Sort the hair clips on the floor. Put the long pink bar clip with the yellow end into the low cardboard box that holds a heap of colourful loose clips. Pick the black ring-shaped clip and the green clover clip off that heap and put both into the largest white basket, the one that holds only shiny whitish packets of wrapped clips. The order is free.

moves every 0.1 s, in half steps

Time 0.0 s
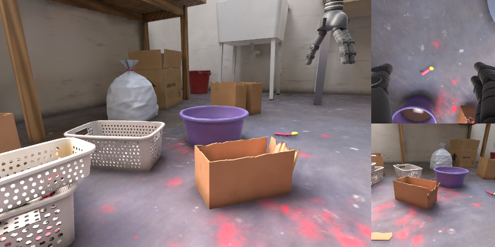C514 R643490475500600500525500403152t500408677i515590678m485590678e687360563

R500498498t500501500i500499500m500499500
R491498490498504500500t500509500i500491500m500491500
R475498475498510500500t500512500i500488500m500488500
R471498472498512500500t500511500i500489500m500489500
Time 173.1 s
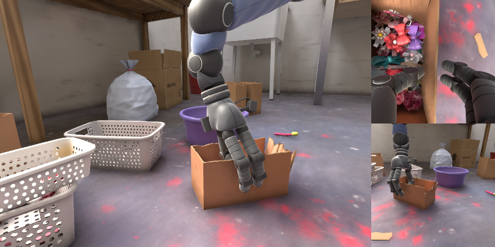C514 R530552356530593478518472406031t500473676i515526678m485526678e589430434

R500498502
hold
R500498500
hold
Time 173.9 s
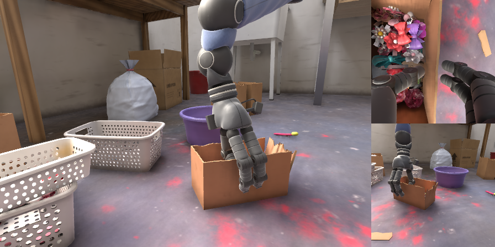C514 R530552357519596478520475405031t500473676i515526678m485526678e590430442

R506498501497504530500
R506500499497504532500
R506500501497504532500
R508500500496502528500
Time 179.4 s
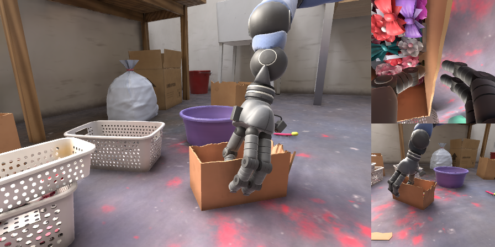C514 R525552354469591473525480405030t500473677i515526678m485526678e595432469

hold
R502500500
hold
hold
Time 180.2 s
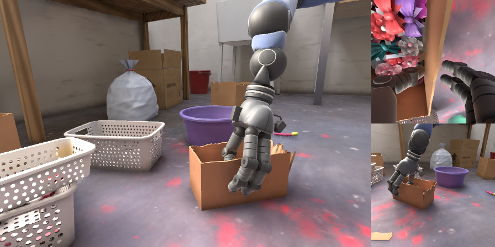C514 R525552354469591473525480405030t500473676i515526678m485526678e595432469

R496494499
R496496499
R495496497
R496496499
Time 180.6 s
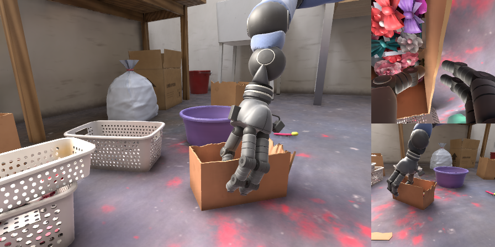C514 R524552354468591472525480405030t500473676i515526678m485526678e595432469

R496496499
R494496499
R494496499
hold
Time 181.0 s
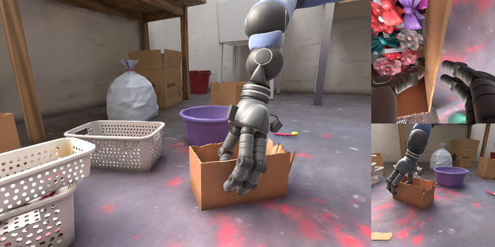C514 R522551354468591472525480405030t500473676i515526678m485526678e595432468

hold
hold
hold
R498496499
R496496499
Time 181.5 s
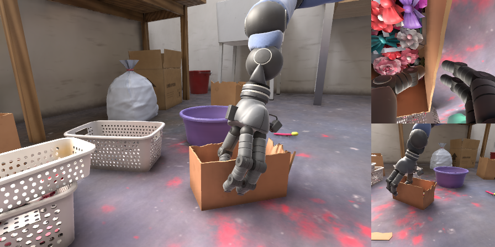C514 R522551354468591472525480405030t500473676i515526678m485526678e595432468

R496498499
R496498499
R496496499
R496496499
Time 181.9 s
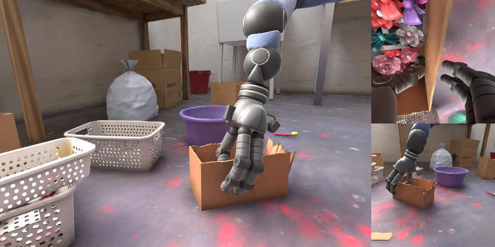C514 R521551354468591472525480405030t500473676i515526678m485526678e594432467

R495496497
R495498497
R496498499
hold
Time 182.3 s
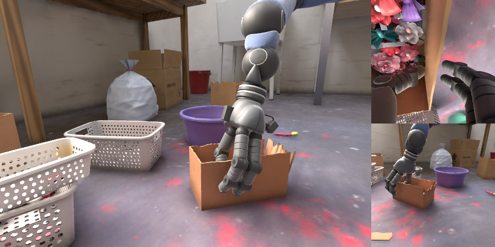C514 R520551353468591472525480405030t500473676i515526678m485526678e594432467

hold
R500496500
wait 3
R498496499
R496496499
R496496499
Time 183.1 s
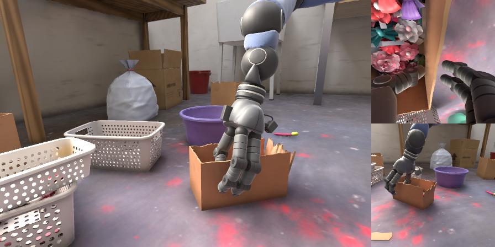C514 R519551353468591472525480405030t500473676i515526678m485526678e594432466

R496496499
R496496499
R496498499
R496498499
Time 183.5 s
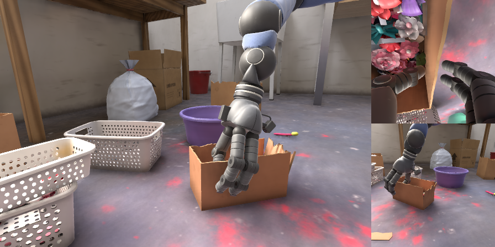C514 R518551353468591472525480405030t500473676i515526678m485526678e594432466

R498496499
hold
hold
hold
R500496502
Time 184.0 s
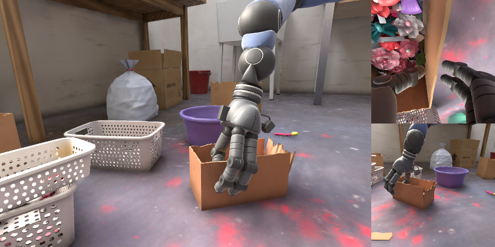C514 R518551353468591472525480405030t500473676i515526678m485526678e594432465

R500494502
R501492504500500498500
R501492504501500496500
R499494504502498491500
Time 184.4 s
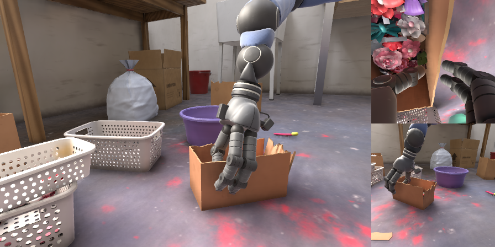C514 R518550354471592472525479405030t500473676i515526678m485526678e594432466

R499494504503498487500
R498492507504498483500
R498490507505498480500
R498490507506498482500
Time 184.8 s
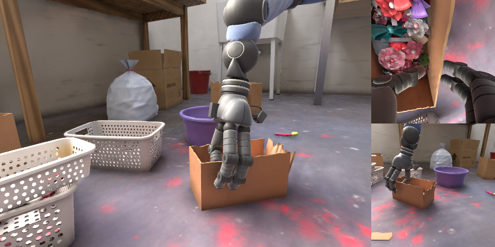C514 R518550355483595475523479405030t500473676i515526678m485526678e592430461

R499492502503498487500
R500496502502500493500e495498479
Re497496486
hold
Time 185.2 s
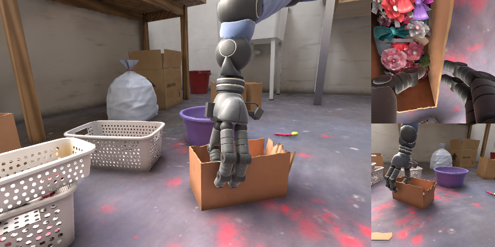C514 R518549356488596476523479405030t500473676i515526678m485526678e591429457

hold
R501500504493496498500
R502502510486492493500
R505506513479490491500
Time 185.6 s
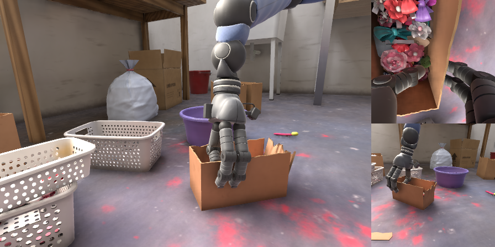C514 R518550357492595469526472408030t500473676i515526678m485526678e592430460

R505508513475488490500
R503508512479490491500
R502506510486492493500
R501506504491496496500
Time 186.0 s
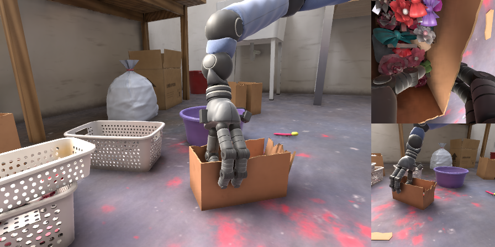C514 R519552358501590457530458414030t500473676i515526678m485526678e594435466

R500506502496498499500
R502508501
R502508501
Rt500499500
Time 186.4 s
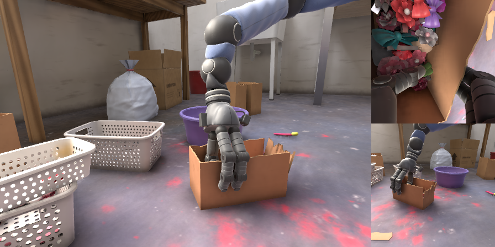C514 R519554359501590456530457415030t500474676i515526678m485526678e595437466

hold
R500498500
hold
hold
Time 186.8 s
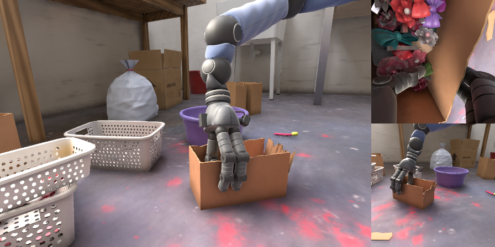C514 R519554359501590456530457415030t500474676i515526678m485526678e595437466

R498496500505504497500t500498501
R496496499509508494500
R495496497510508491500
R496496499509506494500
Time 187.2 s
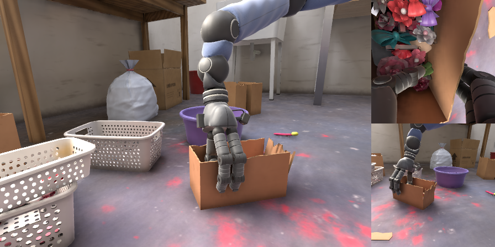C514 R519554358504592461524461411031t500473677i515526678m485526678e593436461

Rt500499500
R498496500500498502500
R500496498496494507500
R501496496495492512500t500501500
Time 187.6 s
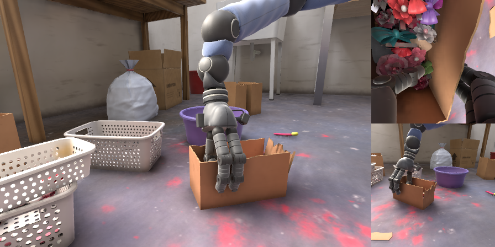C514 R518554358502592460527461412031t500472677i515526678m485526678e593436461

R501494498493490514500t500501500
R501492496491488514500
R500492498491488514500
R501494496491490514500
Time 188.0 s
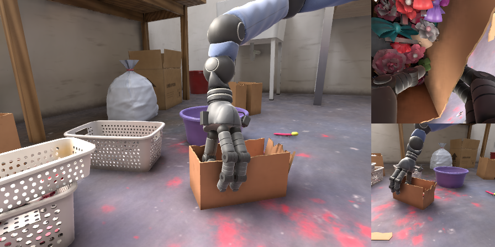C514 R518553357496589455539460417030t500473677i515526678m485526678e595436467

R500494498495494512500
R500496500496496507500
R500494500497496505500
hold
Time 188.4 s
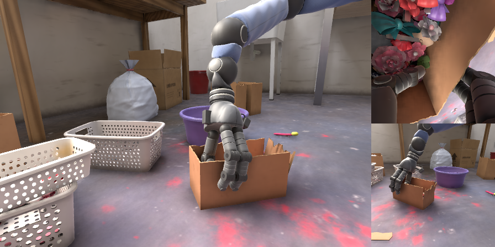C514 R518553357493588452544460420030t500473677i515526678m485526678e596437471

R502496500500500500500
hold
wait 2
R499492502e497496495
R497488503
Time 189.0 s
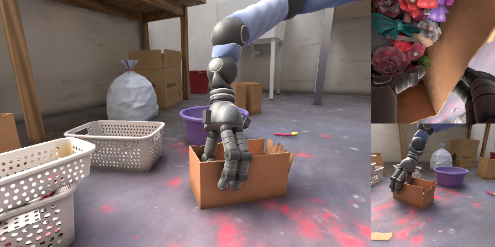C514 R518553357493588452543460419030t500473677i515526678m485526678e596436471

R496486501502502501500
R496490499506506501500
R493488496513508501500
R490486494517512502500
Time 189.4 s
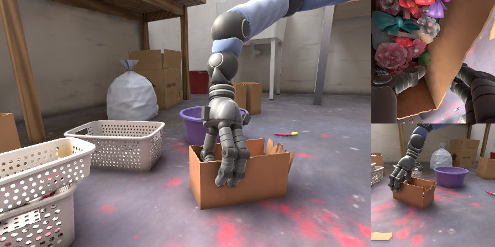C514 R517551357491590457541464416030t500473677i515526678m485526678e595434469

R490484492519514502500
R490486492519514502500
R492488492515510503500
R495490495511506502500
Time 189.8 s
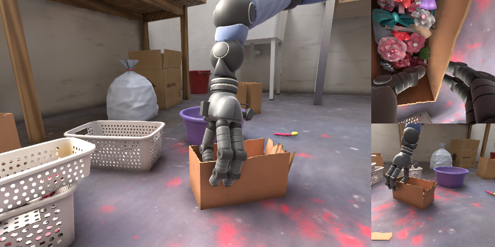C514 R514549356486594469532475409030t500473677i515526678m485526678e593430461

R498494499506504501500
R500496498
hold
hold
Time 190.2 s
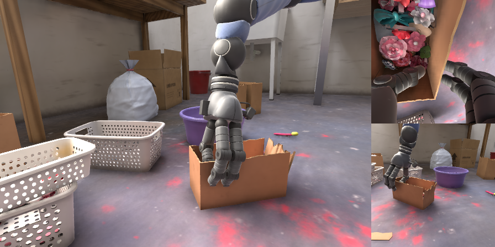C514 R514548356485595472531478408030t500473677i515526678m485526678e592429459

R505506503503502503500
R510514506508504506500
R514520507508504506500
R514518505508504506500
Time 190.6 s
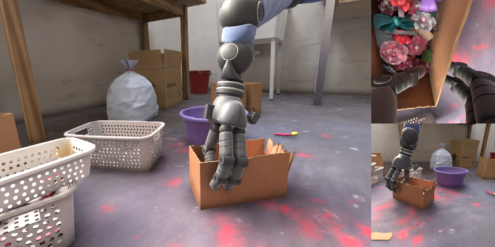C514 R516551357482595476530482406030t500473677i515526678m485526678e592430459

R510516508508504506500
R509512504507504504500
R505506503
hold
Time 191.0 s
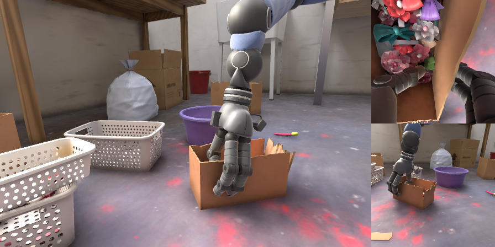C514 R517555358478596481527487405030t500473677i515526678m485526678e592431458

R500496500
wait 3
R500498500
R500502500
R500504500e498502492
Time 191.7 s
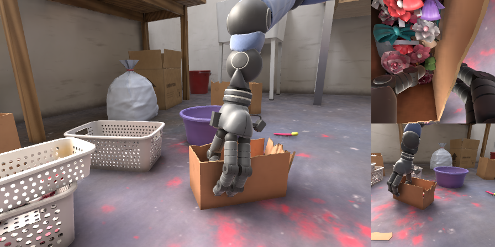C514 R517555358478596481527487405030t500473677i515526678m485526678e592432458

R500504500
R502502500
R502506500
R500504500
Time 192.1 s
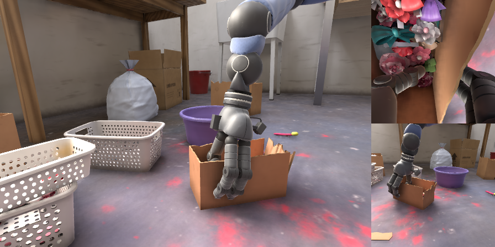C514 R517557358478596481527487405030t500474677i515526678m485526678e592432457

R500496500t500499500
hold
hold
hold
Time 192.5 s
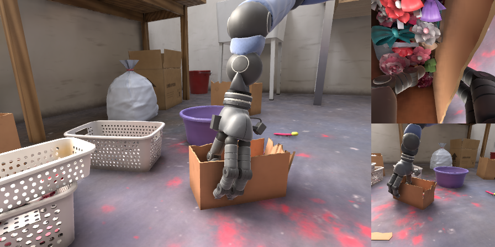C514 R517557358478596481527487405030t500473676i515526678m485526678e592432457

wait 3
R502498500500500502500
R504498501
R507500502
R507500502
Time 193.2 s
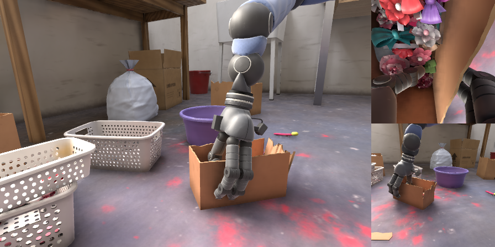C514 R518557358477596481527488405031t500473676i515526678m485526678e592432458

R506498501
R500496500
hold
hold
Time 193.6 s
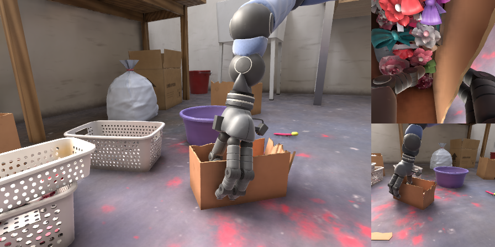C514 R518557358478596481527488405031t500473676i515526678m485526678e592432458

hold
hold
R500498500
hold
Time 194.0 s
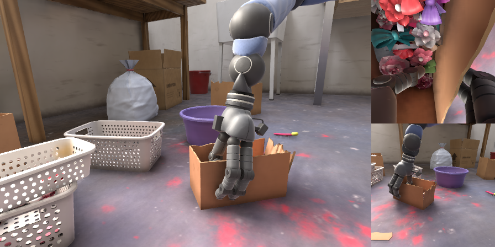C514 R518557358478596481527488405031t500473676i515526678m485526678e592432458

R500498500504502499500
R498498499509502494500
R497500497514504488500
R495500495519506485500
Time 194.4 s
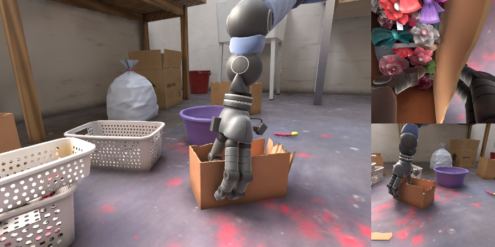C514 R518558358482597487525492404030t500473676i515526678m485526678e591431452

R495498497521506485500
R497498497519506485500
R497498497514504488500
R500498498511502493500
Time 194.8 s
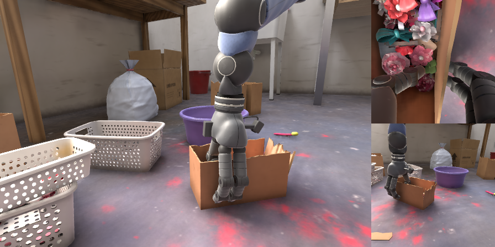C514 R517558358492600500521501402031t500473676i515526678m485526678e589431435

hold
hold
hold
hold
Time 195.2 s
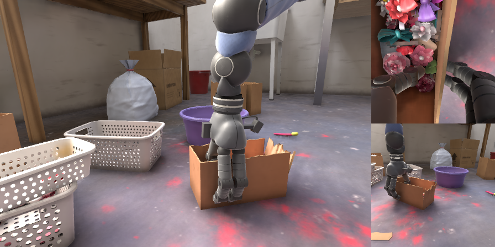C514 R517558358493600502521503402031t500473676i515526678m485526678e589431431

hold
R500498500
R500502500
R500504500
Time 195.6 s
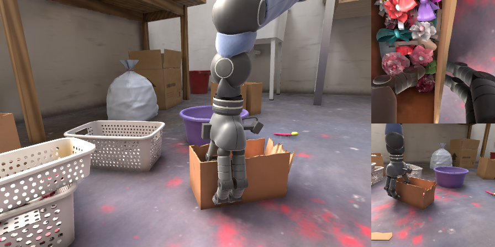C514 R517559358493600502521504402030t500473676i515526678m485526678e589431431

R500502500
R500496500
hold
hold
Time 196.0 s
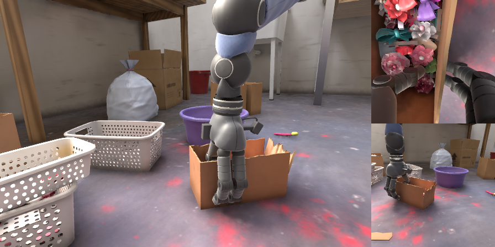C514 R517559358493600502521504402030t500473676i515526678m485526678e589431431

hold
hold
hold
hold
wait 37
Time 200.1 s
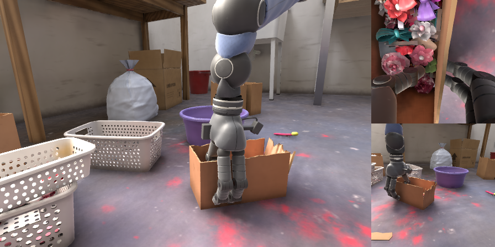C514 R517559358493600502521504402030t500473676i515526678m485526678e589431431

hold
hold
hold
hold
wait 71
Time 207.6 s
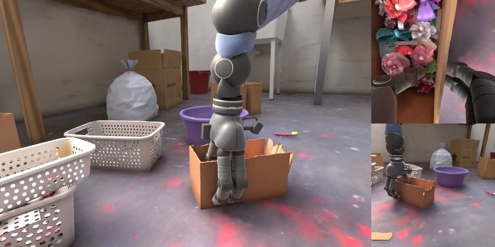C514 R517559358493600502521504402030t500473676i515526678m485526678e589431431

hold
hold
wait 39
R500488500496500499500
R500480500491500498500
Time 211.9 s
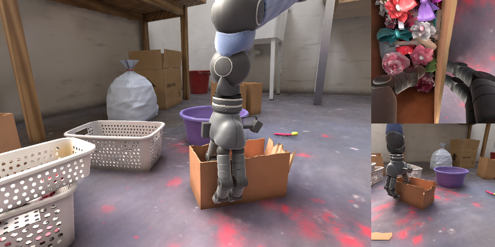C514 R517558358494600500521501402030t500473676i515526678m485526678e589431432

R498476500485502499500
R493478498480502503500
R490478492474502502500
R487480489469504501500
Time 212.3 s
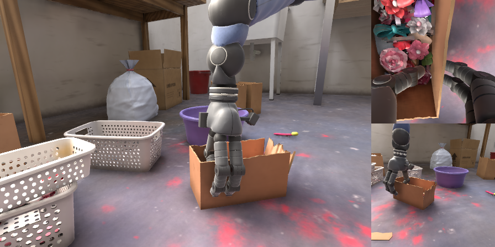C514 R515553356493598484519486403031t500473676i515526678m485526678e590431444

R485484489470504503500
R485486489472502503500
R489492490478502501500
R493496496486502501500
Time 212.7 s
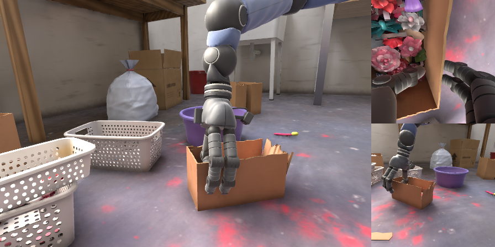C514 R513552353491594467517469406031t500473676i515526678m485526678e592435455

R495496497492502502500t500501500
R498496499496500501500
hold
hold
